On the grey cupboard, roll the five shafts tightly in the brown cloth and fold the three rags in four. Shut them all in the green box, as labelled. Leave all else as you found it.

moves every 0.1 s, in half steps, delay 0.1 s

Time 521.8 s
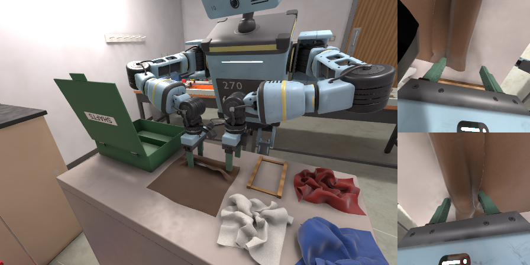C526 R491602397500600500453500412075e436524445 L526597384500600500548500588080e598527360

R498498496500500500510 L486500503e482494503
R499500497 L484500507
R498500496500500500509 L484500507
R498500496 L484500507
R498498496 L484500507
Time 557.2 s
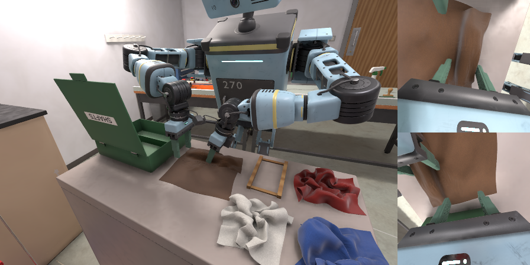C526 R482586392500600499453500412064e433508448 L508600399470594517548499588057e595534362

R514500523 L495494492
R512500519 L495494492
R511502516 L495494492500500500497
R511502516 L496496491
R511502516 L495496490
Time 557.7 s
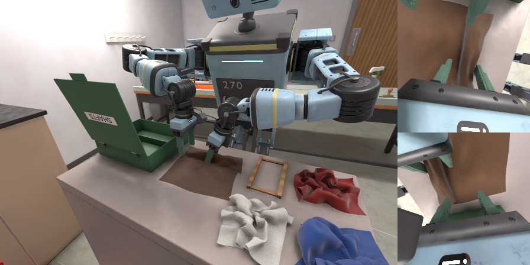C526 R485586397500600500453500412064e432508449 L507599397470594517548499588054e594534362

R509502515 L495496490
R509502515 L495496492
R507502511 L495498492
R505502508 L495498490500500500503
R506502506 L495498490
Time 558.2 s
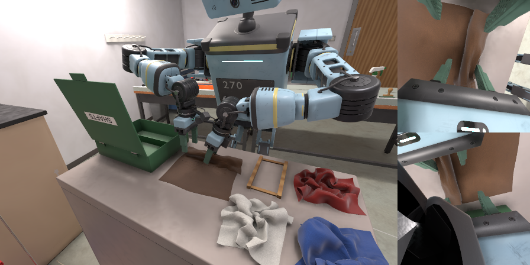C526 R487587401500600500453500412064e432509450 L505598394470594517548499588057e594533362

R506502506 L496500491
R506502506 L495500492
R504502505 L495500492
L497500493
hold
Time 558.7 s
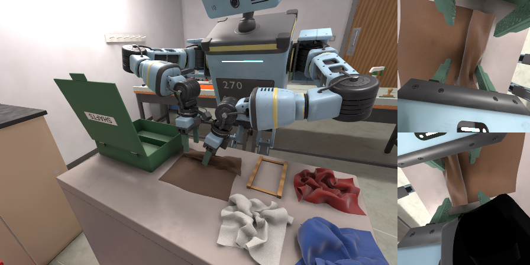C526 R488587402500600500453500412064e432509449 L504597392470594517548499588058e593533362

hold
hold
hold
hold
hold
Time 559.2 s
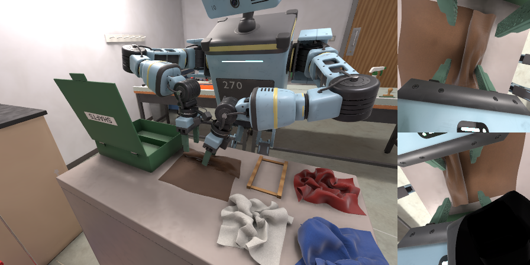C526 R488587402500600500453500412064e432509449 L504597392470594517548499588057e593533362

hold
hold
R502500501500500500504 L500498500498500499505
R505500503497500501500 L503490502498500496500
R507502507495500504503 L507482504498498496505
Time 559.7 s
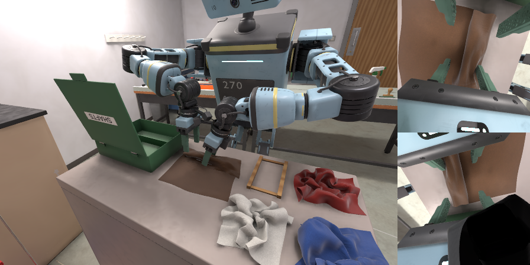C526 R489587402500600499453499412068e432509449 L505597392471594516548500588062e593532362

R508504510493500503500 L508478503498498496500
R511504509493500503503 L509478501497500493504
R509504508493500503500e506492494 L508478503497500493500
R510504506493498503500 L510478504494500494504e492474497
R511504505493500503500 L518488502486498491500
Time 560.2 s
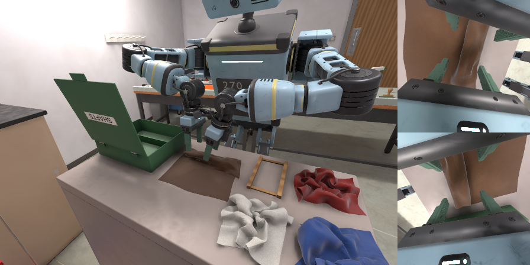C526 R491588405497600493453492412074e433508449 L507591393476596513547500588074e592527361

R511504505495500504505 L526496500480498487504
R511508505495500504500 L533504500476498485500
R511506502492500505503 L534500498475498487504
R511506502492500505500 L533502500475498487500
R511506502493500503500 L531502500476498485500
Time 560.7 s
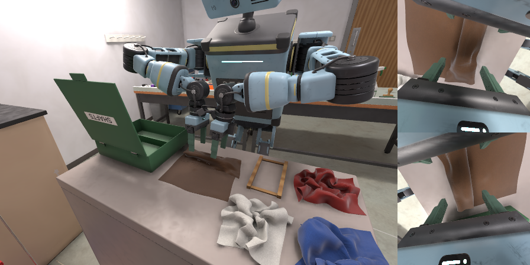C526 R494590405493599486453484413082e435508446 L515590393488599491546514588082e588521361

R506512502 L518510497
R500518500 L505518496495500497500
R499522497 L499524497
R498520496 L498522499
R497520498 L498522499
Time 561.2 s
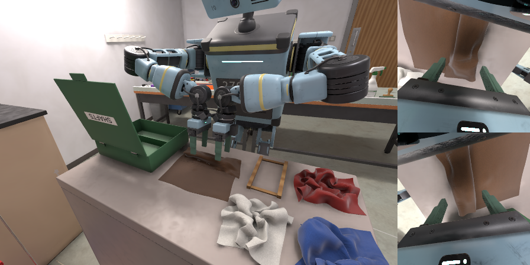C526 R495594405492599485454483413082e435511445 L517595392492598484546518587082e585522362

R498520499 L498522499
R499520497 L498522496
R499520497 L498520496
R499512497 L499514497
hold
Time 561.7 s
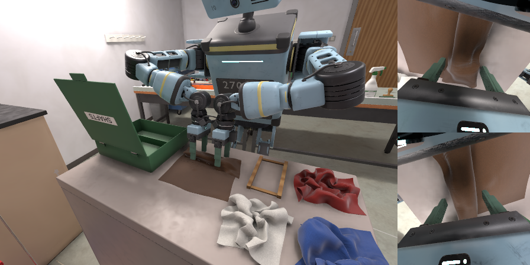C526 R494599405492599485453483413082e436514445 L517600392492598484546517587082e585525363

hold
R500500500500500500496 L500500500500500500495
hold
hold
hold
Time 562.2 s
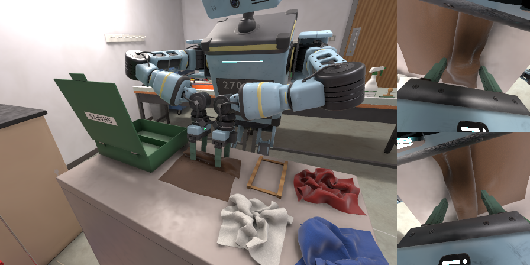C526 R494599404492599485454483413078e436514445 L517600391492598484546517587077e585526363

R500500500500500500496 L500500500500500500496
hold
R499502497500500500496 L498500499500500500496
L498502499
R500502500500500500496
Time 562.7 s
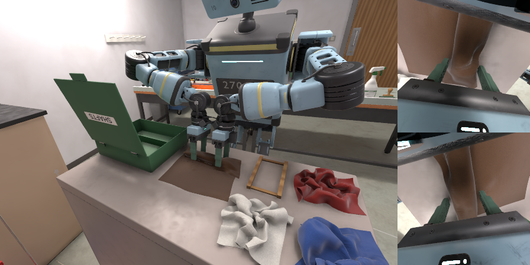C526 R494600404492599485454483413070e436515445 L517601391492598484546517587069e585526363

R500500500
hold
R498500499500500500496 L501500498500500500496
hold
L498500499500500500496
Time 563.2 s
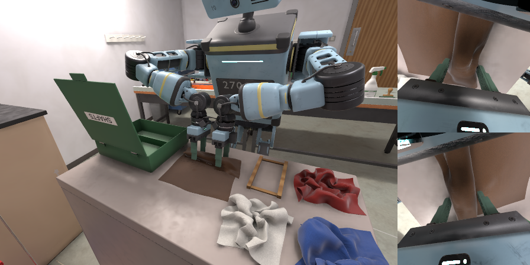C526 R494600404492599485454483413062e436515445 L517601391492598484546517587065e585526363

Le498494499
L500500500
hold
hold
R501500498500500500496 L500500500500500500496
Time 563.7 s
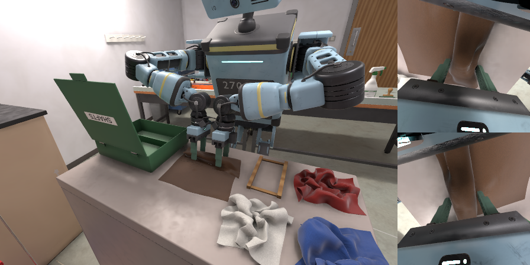C526 R494600404492599485454483413062e436515445 L517601391492598484546517587061e585525363

hold
R500502500 L500502500500500500497
hold
hold
hold
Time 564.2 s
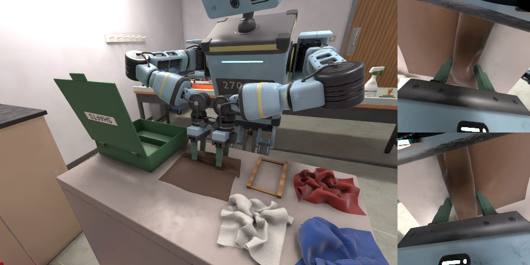C526 R494600404492599485454483413058e436515445 L517601391492598484546518587054e585525363

R498500499500500500496 L498500499500500500497
R499500497
R499500497500500500496 L499500497500500500496
R499500497 L499500497
R499500497499500502496 L499500497502500501496
